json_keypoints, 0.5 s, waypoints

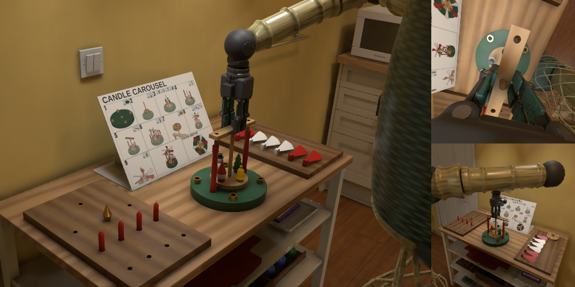R 607 -327 227, 0 1 -100, -97 25 1, 29. Base. Camera 143 893 752, 36 -84 -41, -91 -41 6
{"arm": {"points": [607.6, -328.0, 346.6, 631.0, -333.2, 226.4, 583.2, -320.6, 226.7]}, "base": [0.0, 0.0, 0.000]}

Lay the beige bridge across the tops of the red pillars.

{"arm": {"points": [607.3, -327.7, 326.7, 616.9, -329.7, 206.6, 597.2, -324.3, 206.7]}}
